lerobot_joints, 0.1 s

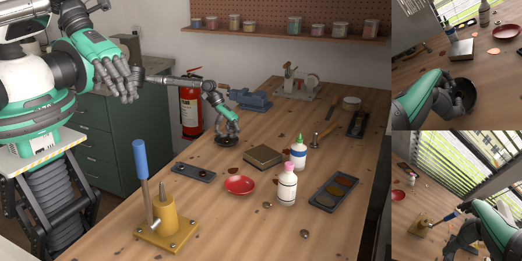R joints 131 27 -93 100 -87 88 -107, 431 -6 432, 0 0 -100, 100 0 0, 96, tips 15 -12 123, 21 106 124, 4 106 125, -13 107 122, -28 104 102. L joints -26 60 29 86 81 -55 -8, 382 563 29, -1 -24 -97, -98 -19 6, 16, tips 17 -25 106, 17 -68 108, 6 -44 74, -10 -41 65, -21 -40 59. Torso joints 432. Camera 985 -458 680, -53 71 -46, 82 57 -5
{"right_j1.pos": 130.9, "right_j2.pos": 26.8, "right_j3.pos": -93.3, "right_j4.pos": 99.7, "right_j5.pos": -87.0, "right_j6.pos": 87.8, "right_j7.pos": -107.1, "right_grip.pos": 100, "right_thumb_x.pos": 14.9, "right_thumb_y.pos": -12.0, "right_thumb_z.pos": 123.1, "right_index_x.pos": 21.1, "right_index_y.pos": 105.6, "right_index_z.pos": 124.2, "right_middle_x.pos": 3.9, "right_middle_y.pos": 106.3, "right_middle_z.pos": 125.3, "right_ring_x.pos": -12.6, "right_ring_y.pos": 106.7, "right_ring_z.pos": 121.6, "right_little_x.pos": -28.2, "right_little_y.pos": 104.3, "right_little_z.pos": 102.2, "left_j1.pos": -26.2, "left_j2.pos": 60.0, "left_j3.pos": 28.5, "left_j4.pos": 86.0, "left_j5.pos": 81.0, "left_j6.pos": -55.2, "left_j7.pos": -7.7, "left_grip.pos": 16, "left_thumb_x.pos": 17.3, "left_thumb_y.pos": -25.4, "left_thumb_z.pos": 106.2, "left_index_x.pos": 17.2, "left_index_y.pos": -68.4, "left_index_z.pos": 107.6, "left_middle_x.pos": 6.3, "left_middle_y.pos": -43.7, "left_middle_z.pos": 74.3, "left_ring_x.pos": -10.0, "left_ring_y.pos": -41.0, "left_ring_z.pos": 64.9, "left_little_x.pos": -21.4, "left_little_y.pos": -40.0, "left_little_z.pos": 58.6, "t1.pos": 431.8}

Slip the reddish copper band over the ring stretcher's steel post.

{"right_j1.pos": 130.8, "right_j2.pos": 26.9, "right_j3.pos": -93.3, "right_j4.pos": 99.9, "right_j5.pos": -87.1, "right_j6.pos": 87.7, "right_j7.pos": -107.0, "right_grip.pos": 100, "right_thumb_x.pos": 14.9, "right_thumb_y.pos": -12.0, "right_thumb_z.pos": 123.1, "right_index_x.pos": 21.1, "right_index_y.pos": 105.6, "right_index_z.pos": 124.2, "right_middle_x.pos": 3.9, "right_middle_y.pos": 106.3, "right_middle_z.pos": 125.3, "right_ring_x.pos": -12.6, "right_ring_y.pos": 106.7, "right_ring_z.pos": 121.6, "right_little_x.pos": -28.2, "right_little_y.pos": 104.3, "right_little_z.pos": 102.2, "left_j1.pos": -29.1, "left_j2.pos": 61.2, "left_j3.pos": 33.3, "left_j4.pos": 89.9, "left_j5.pos": 80.8, "left_j6.pos": -58.1, "left_j7.pos": -4.3, "left_grip.pos": 21, "left_thumb_x.pos": 16.5, "left_thumb_y.pos": -22.6, "left_thumb_z.pos": 106.2, "left_index_x.pos": 16.4, "left_index_y.pos": -72.0, "left_index_z.pos": 107.5, "left_middle_x.pos": 6.3, "left_middle_y.pos": -43.8, "left_middle_z.pos": 74.4, "left_ring_x.pos": -10.0, "left_ring_y.pos": -40.0, "left_ring_z.pos": 65.9, "left_little_x.pos": -21.4, "left_little_y.pos": -39.0, "left_little_z.pos": 59.6, "t1.pos": 433.3}
